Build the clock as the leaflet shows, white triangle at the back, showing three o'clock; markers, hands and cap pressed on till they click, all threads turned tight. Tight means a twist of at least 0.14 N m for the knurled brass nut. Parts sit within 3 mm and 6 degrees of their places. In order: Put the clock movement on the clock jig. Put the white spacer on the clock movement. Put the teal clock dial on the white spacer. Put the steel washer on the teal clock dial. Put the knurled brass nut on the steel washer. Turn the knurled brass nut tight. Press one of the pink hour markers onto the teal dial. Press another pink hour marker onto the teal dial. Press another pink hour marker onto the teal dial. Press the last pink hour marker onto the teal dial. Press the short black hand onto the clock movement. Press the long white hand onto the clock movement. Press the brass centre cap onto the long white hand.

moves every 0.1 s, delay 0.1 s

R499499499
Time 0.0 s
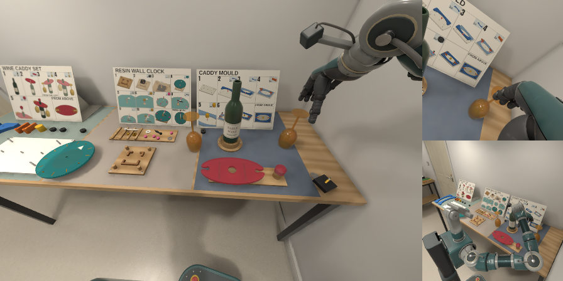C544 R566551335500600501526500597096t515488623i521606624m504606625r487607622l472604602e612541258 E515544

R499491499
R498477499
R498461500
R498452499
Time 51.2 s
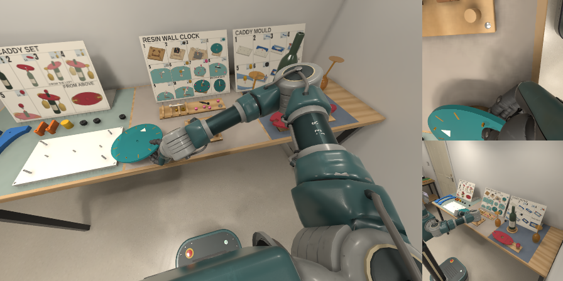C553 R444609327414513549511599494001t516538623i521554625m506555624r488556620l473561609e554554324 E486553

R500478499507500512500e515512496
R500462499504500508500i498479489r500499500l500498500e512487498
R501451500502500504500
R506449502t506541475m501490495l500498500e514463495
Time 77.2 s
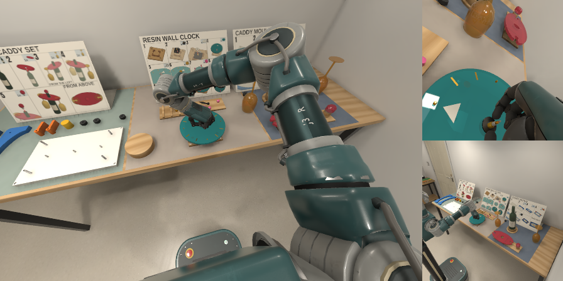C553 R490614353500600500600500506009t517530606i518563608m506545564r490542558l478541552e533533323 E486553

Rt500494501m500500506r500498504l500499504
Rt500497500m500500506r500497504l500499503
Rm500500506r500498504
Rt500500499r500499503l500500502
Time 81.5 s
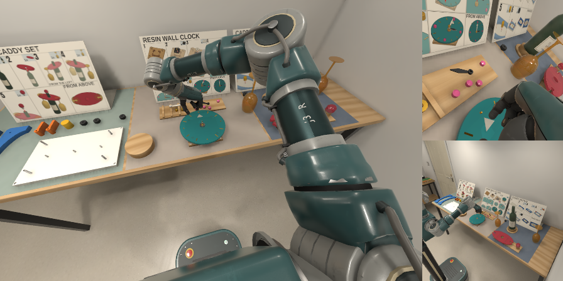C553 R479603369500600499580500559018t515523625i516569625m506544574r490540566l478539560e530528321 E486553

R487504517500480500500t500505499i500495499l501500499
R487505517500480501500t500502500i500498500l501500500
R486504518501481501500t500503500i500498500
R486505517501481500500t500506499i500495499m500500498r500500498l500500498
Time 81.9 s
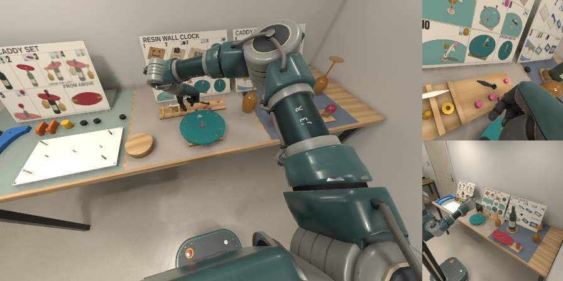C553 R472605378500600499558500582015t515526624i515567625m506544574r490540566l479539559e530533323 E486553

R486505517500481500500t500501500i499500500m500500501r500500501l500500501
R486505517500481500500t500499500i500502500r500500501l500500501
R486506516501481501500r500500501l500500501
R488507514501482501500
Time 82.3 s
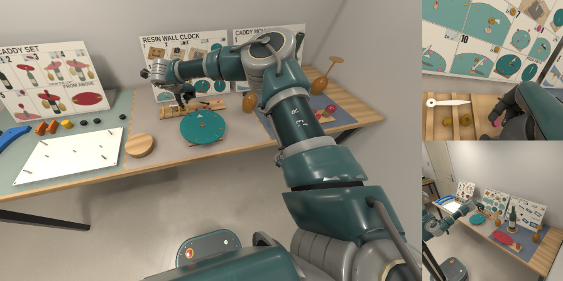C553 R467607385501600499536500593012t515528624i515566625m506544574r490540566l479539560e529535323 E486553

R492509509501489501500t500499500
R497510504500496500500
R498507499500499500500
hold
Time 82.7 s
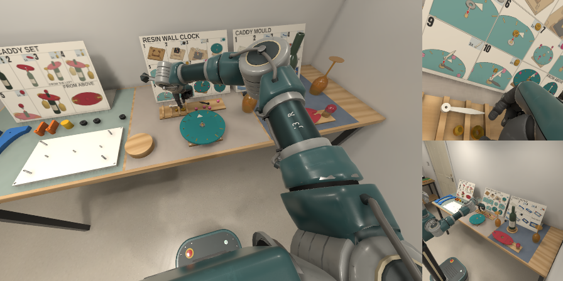C553 R464611389500600500520500598014t515526624i515568625m506544575r490540566l478539560e529539324 E486553

hold
hold
R500503500
R500507500
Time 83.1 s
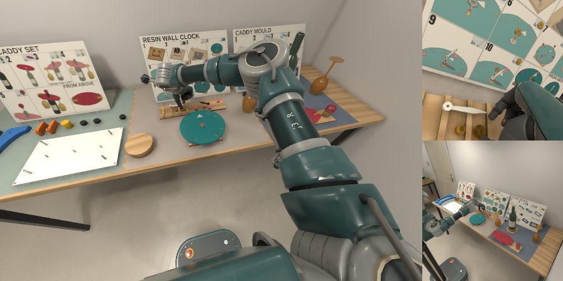C553 R464611389500600500520500598014t515526624i515568625m506544575r490540566l478539560e529539324 E486553

R500511499
R500511498
R499509498
R499506499
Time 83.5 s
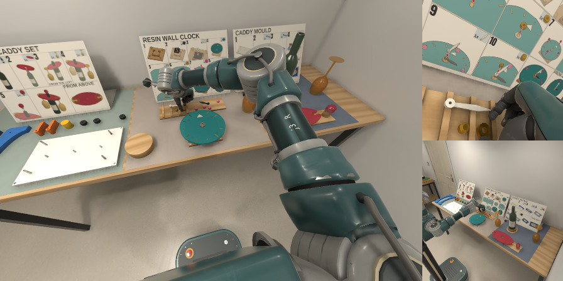C553 R464615389500600500520500598014t515526624i515567625m506544575r490540566l478539560e528541324 E486553

R499506498
R499506498
Ri499501501
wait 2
R500505497i500502501
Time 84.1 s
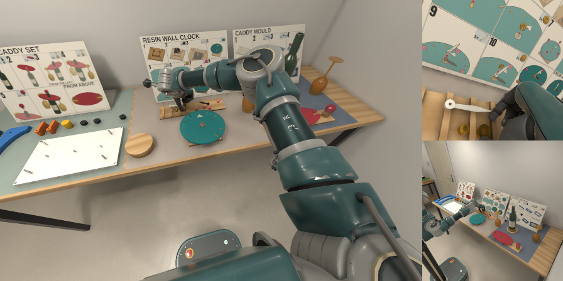C553 R464616390500600501520499598014t515526624i515566625m506544575r490540566l478539560e528542325 E486553

R500504497t500502500i500499501
Rt500505500i500496500
Ri500495500
Rt500504500i501494500
Rt500504500
Ri501495499m500500499
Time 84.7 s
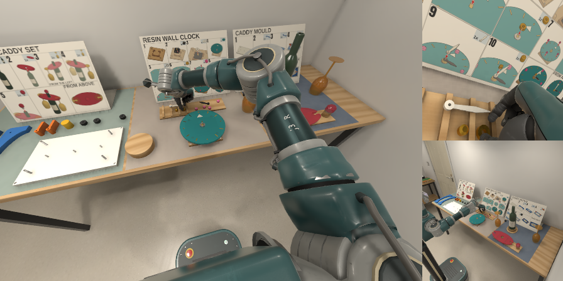C553 R464615390500600501520499598007t515531624i515564626m506544575r490540566l478539560e528542324 E486553

Rt500508498i501490497m500500497r500500498l500500498
Rt501512496i502486495r500500497l501500497
Ri502489496m500500497r500500497
Rm500500497r500500497l501501497
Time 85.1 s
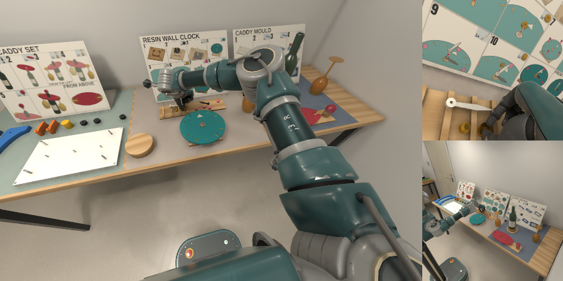C553 R464616389500600500520500598000t515536623i516556624m507544572r490540564l479539557e528542324 E486553

Rt501509497m500500497r500500497
Rm500500497r500500497l501501498
Rm500500497r500500497l500500498
hold
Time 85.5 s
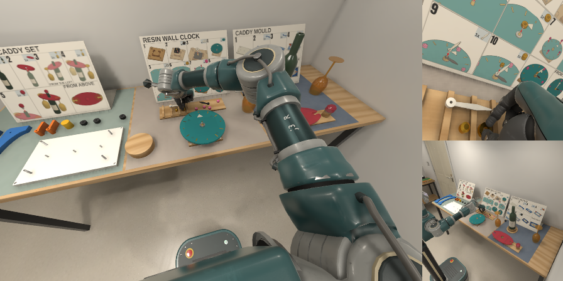C553 R464616389500600500520500598000t515536623i517556624m507544568r490540560l479540554e528542324 E486553

R499501499t500504499i500497499m500499500r500501500l501500500
R499501499500499500500t500496501i499505501m500499504r500501504l501499502
R499500499500492500500t500491501i499511501m500500505r500499504l500499505
R500500498500484500500t500489501i498512502r500498503
R500500498500481500500t500489501m500500502r500500502l500500503
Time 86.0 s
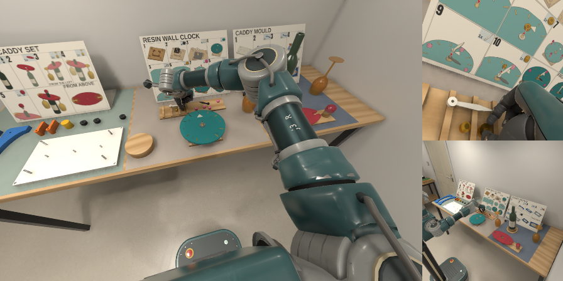C553 R464616389500600500512500599005t515533624i516562625m507544571r490540563l479539557e529542324 E486553

R499499498500481500500t500492501m499500502r500500502
R499500498500488500500t500497500i500501500l500500501
R499503498t500501500m500500502r500500502
R499503499m500500501r500501501
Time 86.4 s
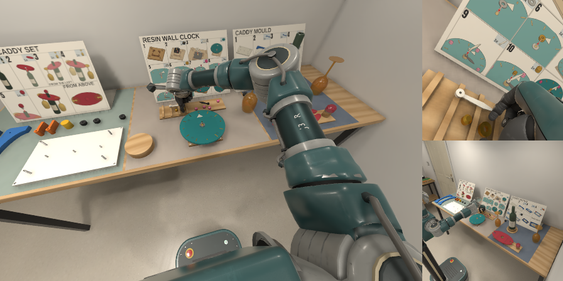C553 R464617389500600500491500600016t515524624i515568626m506544574r491539565l479539559e535542325 E486553

Rt500502500
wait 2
Rt500505500i500495500
hold
Rt500505500i500494500
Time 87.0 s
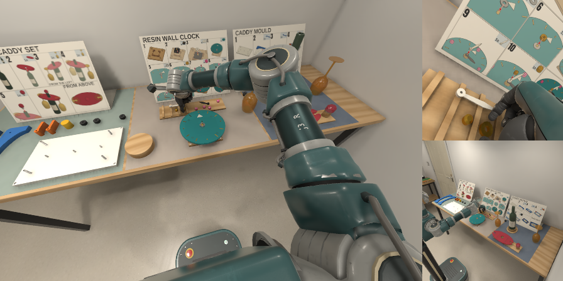C553 R464617389500600500491500600013t515527624i515567626m506544574r491540566l479539559e535542325 E486553

Rt500504500i501493500
Rt500504500
Rt500501500i501495499
Rt500505498i501491497m500500499r499500499l500500499
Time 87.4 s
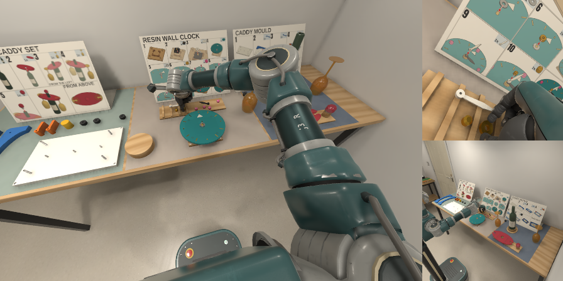C553 R464617389500600500491500600007t515531625i515564627m506544574r491540566l479539559e535542325 E486553

Rt501510496i502487495m500500497r500500497l501500497
Rt501513496i502486495
Ri502488496m500500497r500500497l501501497
Rt501509497i502490497m500500497r500500497l501501497
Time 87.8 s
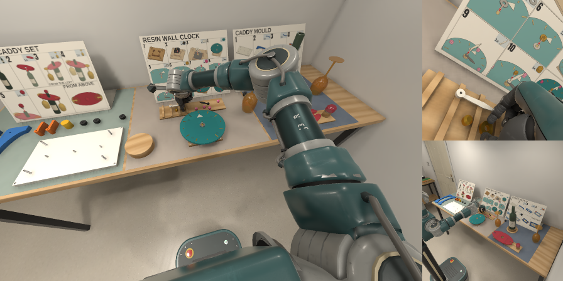C553 R464617389500600500491500600005t515532624i515561625m506544572r490540564l479539557e535542325 E486553

Rt501506498i501493498m500500497
Rm500500497r500501498l500501498
hold
hold
R501489497
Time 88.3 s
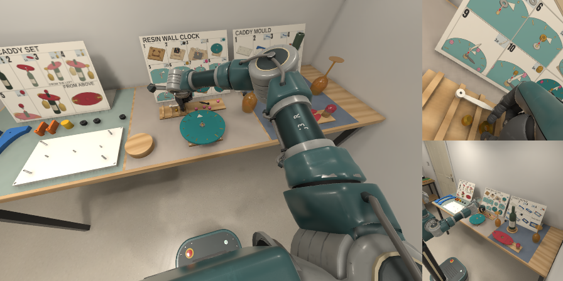C553 R464617389500600500491500600005t515533624i515561625m506544568r491541560l479540554e535542325 E486553

R504478493500498500500
R512473482501493500500t500503500l500500501
R521476471500488500500t500502500i501497499
R526480465500487500500t499495502i499504502m500500507r500499506l500498506
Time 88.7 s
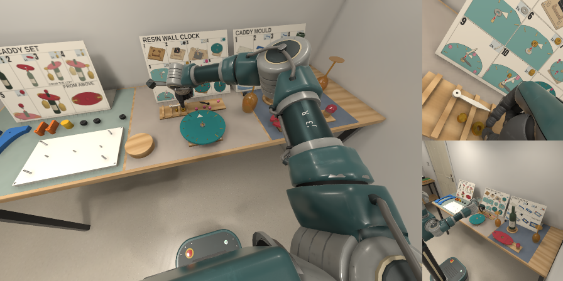C553 R466610386500600500487500599000t516538622i516555624m506544568r490541560l479541554e541537324 E486553

R518487476500491500500t499496501
Rt500501500i500499500m500500504r500500504l500499503
Rt500498501i500501500m500500502r499500502l500500501
R499500499500500500500t500503500i500497499m499500500r499500500
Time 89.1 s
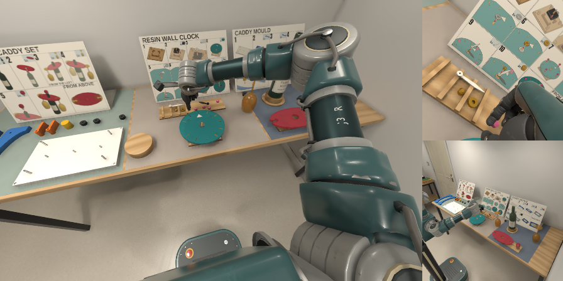C553 R473605377500600501475499597001t515535623i516557625m506544574r491540565l479539559e553532322 E486553

R498493501500501500500t500499500i500501500m500500501
R495485505500502500500t500496500i499505500
R486493514500505500500t500491501i499511501
R478513522500508499500t500491501i499511501
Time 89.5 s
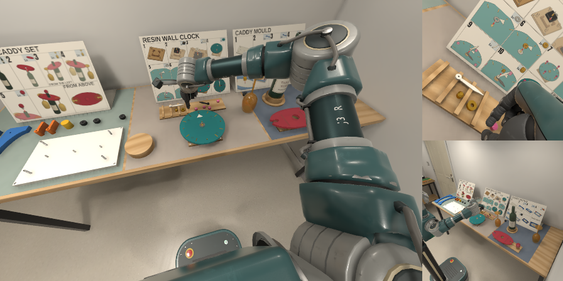C553 R472602378500600500476500597000t515535624i516557624m506544574r490540566l478539559e552531322 E486553

R476525523500508499500
R481523519500506500500
R490516511501504500500
R496513504
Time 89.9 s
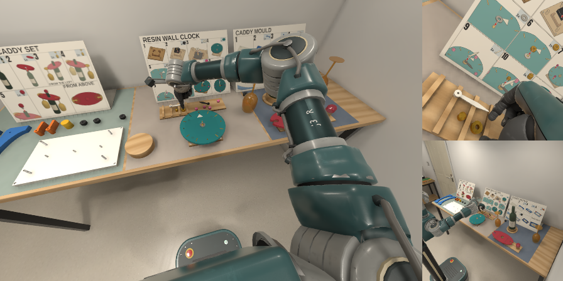C553 R464609387500600499486501599013t515527625i515567625m506544575r490540566l478539559e539538324 E486553

R498508500
hold
R499500498500500500500
hold
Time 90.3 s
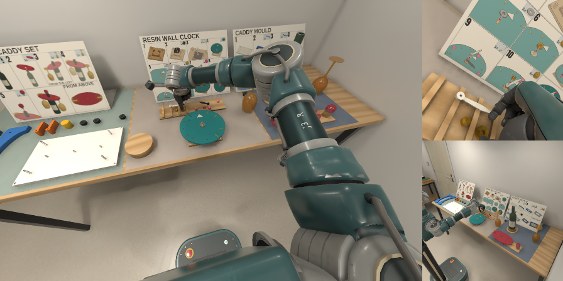C553 R463613388501600500487500599014t515526625i515567625m506544575r490540566l478539559e536540325 E486553

hold
R500503499
R501507498
R502509498
R501508498t500502500i500499500
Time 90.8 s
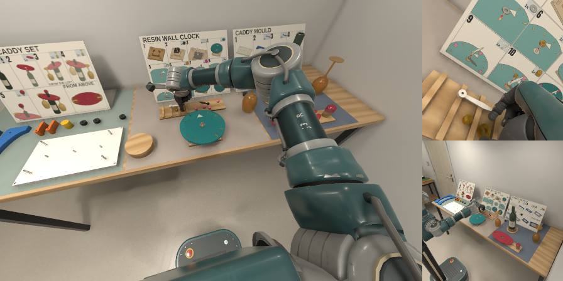C553 R463615388500600500487500599014t515526625i515567625m506544575r490540566l478539559e536541325 E486553

R500505497t500504499i500498499
R500502494t500502500i499500500
R501500492t500502500i500499500
R502499491t500506499i500494499m500500498r500500499l501500499
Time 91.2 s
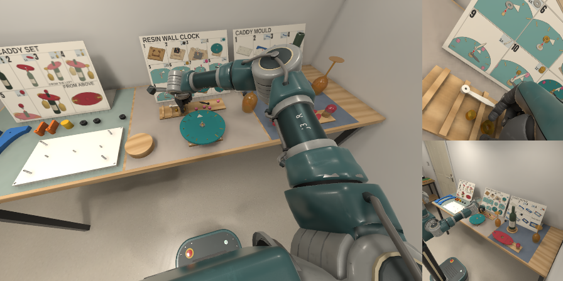C553 R464617387500600500487500599011t515529624i515566625m506544575r490540566l478539559e537542325 E486553

R502499491t501511497i502489497m500500497r500500497l501500497
R501499492t501512497i502488497r500500498l501500498
R500498494t500507498i501492498
R500497496t500498500i500501500m500500501r500500501l500500501
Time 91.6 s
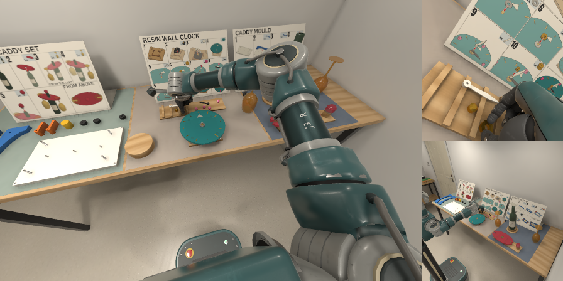C553 R465616384500600500488500599000t516538622i516559624m506544572r490540563l479539557e539541325 E486553

R499490498t499488502i499508502m500500502r500500502l500500502
R499479499t499487502i499510502
R499479499m500500502r500500502
Rl500500501
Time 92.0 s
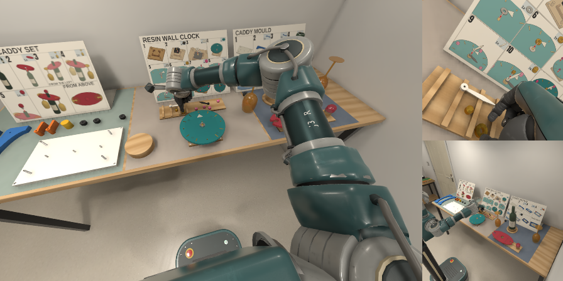C553 R465611383500600500487500599012t515527624i516566625m507544574r490540565l479539559e540538324 E486553

hold
hold
R500495499
R500490499
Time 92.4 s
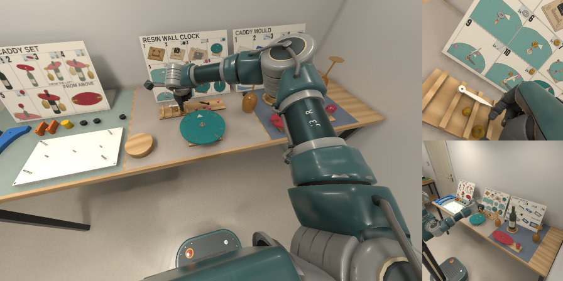C553 R465610383501600500487500599016t515525624i515568625m507544575r490540566l478539560e540537324 E486553

R499491499
hold
hold
hold
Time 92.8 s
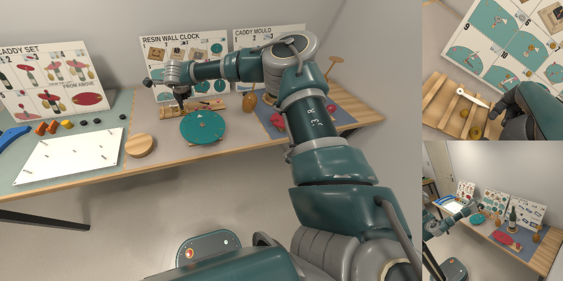C553 R465607384501600500487500599016t515525624i515568625m507544575r490540566l478539560e540536324 E486553

hold
Rt500496501i499506501
Rt500485502i499518502
Rt500473501i500529500
Rt500468498i500530497
Rt500476497i501520496
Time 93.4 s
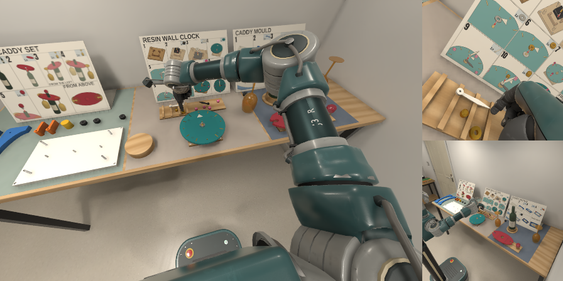C553 R465607384501600500487500599038t515512626i514585627m507544575r490540566l478539560e540536324 E486553

hold
hold
hold
hold
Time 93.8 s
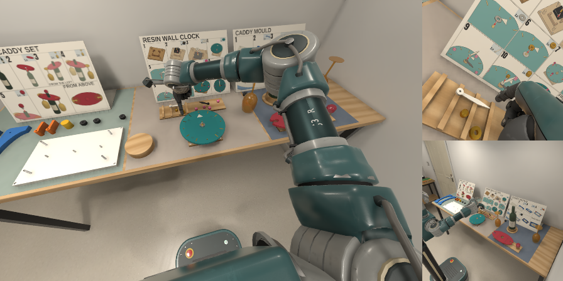C553 R465607384501600500487500599071t515488623i515605623m507544575r490540566l478539560e540536324 E486553

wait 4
R500507499500502500500t500509501i500489502
R500514500500503500500t500514502i500483500
R500513500500503500500t500515499i500483495
R500506499500503500500t500512494i500487488
Rt500511487i501488484
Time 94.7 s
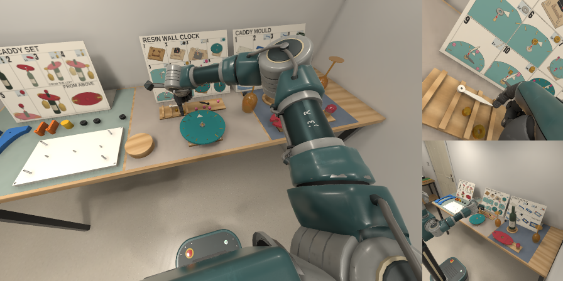C553 R465612384500600500491500600050t515500625i515589623m507544575r490540566l478539560e539538324 E486553

R499501498t501511484i501489488
R499501499t501510488i501490494
R499501499t501512493i501492499
R499501499t501510497
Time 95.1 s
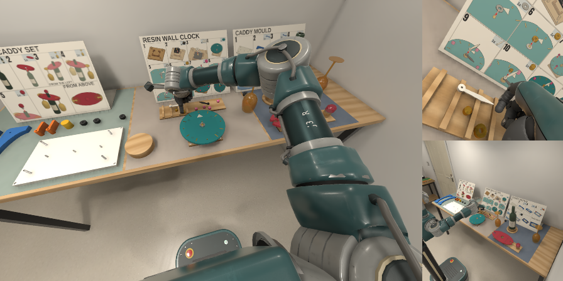C553 R465612384500600499492501600029t516515609i516574608m507544575r490540566l478539560e539538324 E486553

R499501499t500501499i500498499m500500499
R500501499t500500499i501496498m500500498r500501498l501501498
R500501499t500499500i500499500m499500500r500501500l501500500
R500502499t500502500i500500501m500500501
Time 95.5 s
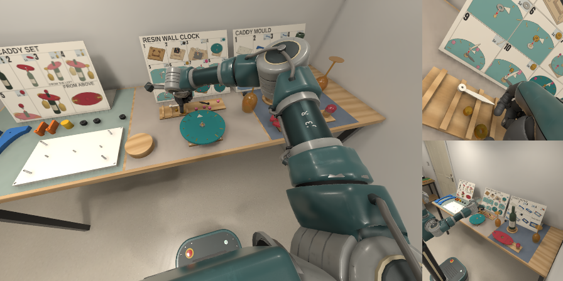C553 R465613384500600500492501600020t516521606i517569607m507544574r490540566l478539559e538539324 E486553

Rm500500501r500500501
R499502499t500502499i500498499m500500499r500500499l500500499
R499503499t501502500i499500500m500499500r500499500l500501500
R499506499501501500500i500498500m500500499l500501500
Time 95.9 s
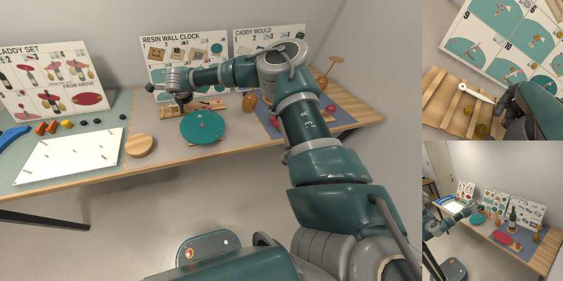C553 R465614384500600500492501600017t516523606i517568607m506544574r490540566l479539559e538539324 E486553

R500507499i500501501m500500501r500500501l500500501
R500505498500501500500
hold
hold
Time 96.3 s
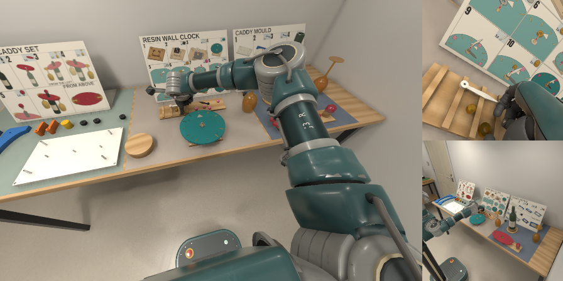C553 R465616384500600500493500600015t517525606i517568608m506543574r490540566l479539560e538541325 E486553

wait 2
R500502499
R501506499
R501509499
R500510499
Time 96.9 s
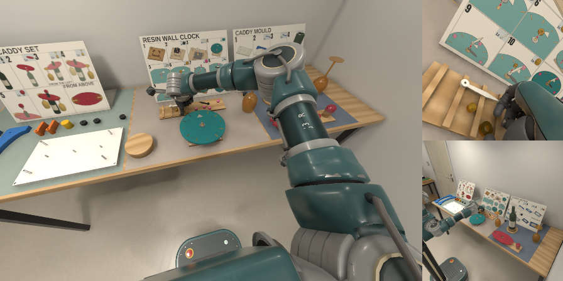C553 R465618384500600500494500600016t517525606i517568608m506543575r490540567l479539560e538541325 E486553

R499508499
R499505499
R500502499
hold
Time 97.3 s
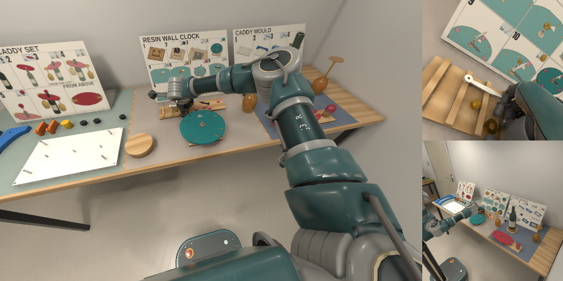C553 R465621384500600500494500600016t517525606i517568608m506543575r490540567l479539560e537543325 E486553

hold
R499499499t500503500i500497500
Rt500505500i500495500
Ri500495500
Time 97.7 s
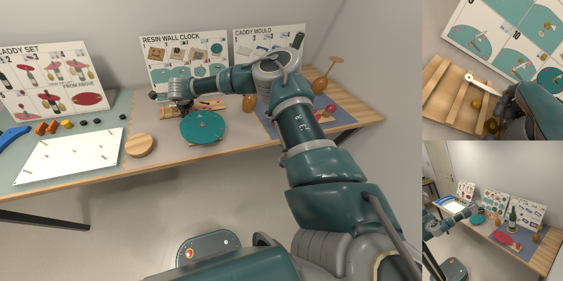C553 R465621384500600500494500600014t517526606i517567608m506543575r490540567l479539560e537543325 E486553

Rt500503500i501495500
R500500499t500502500i501495500
Rt500502500
Rt500499499i500498498m500500499r500500499
Rt500502498i500496497m500500497r500500497l500500498
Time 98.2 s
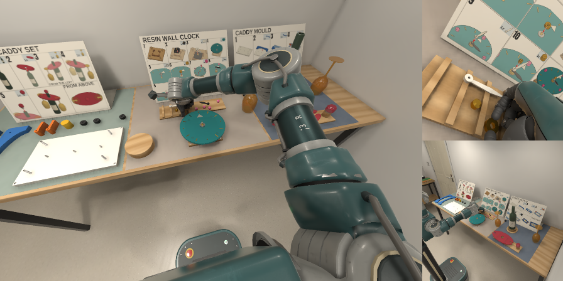C553 R465621384500600500494500600007t518530606i518562609m506543574r490540567l479539560e537543325 E486553

Rt500505497i501494496l501500497
Rm500500497r500500497
Rt500506498i501492497m500500497r500500497l501501497
R499499499m500500497r500500497
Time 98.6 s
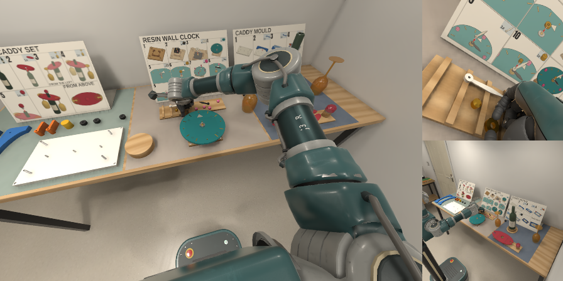C553 R465621384500600500494500600007t518531606i518562608m506544571r490540564l479539557e537543325 E486553

Rm500500497r500500497l500500498
Rm500500497r500500497l500500498
hold
Rm500500497r500501497l500501498
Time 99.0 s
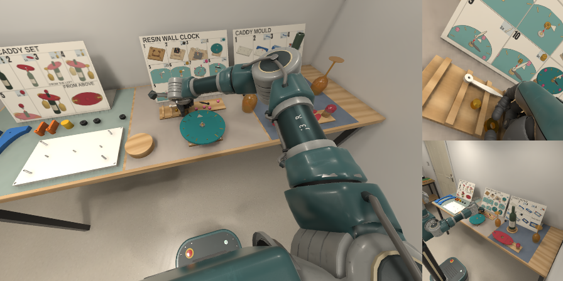C553 R465621384500600500494500600007t518531606i518562608m506544568r490540560l479540555e537543325 E486553

hold
R500498499m500500497l500501498
R501487497500499500500
R505475493500497500500m500501498r500501499e512482497
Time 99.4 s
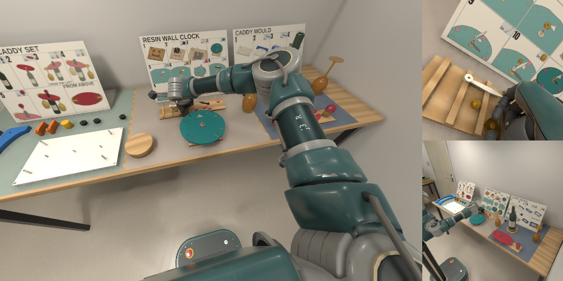C553 R465621384500600500494500600007t518531607i518562608m506544564r490541557l478541552e537543325 E486553

R516470480500491500500
R526474468500485500500
R533478462500481500500r499501499l500501499
R533481461500481499500
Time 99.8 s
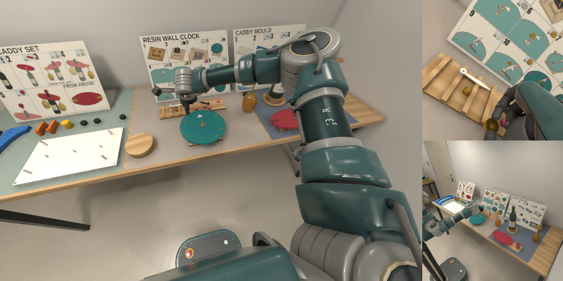C553 R473610375500600500479500598007t518531607i518562608m506545563r490542557l478541552e549534323 E486553

R532484461499481499500
R529486463499482499500
R525489469499485500500
R519493477499489500500
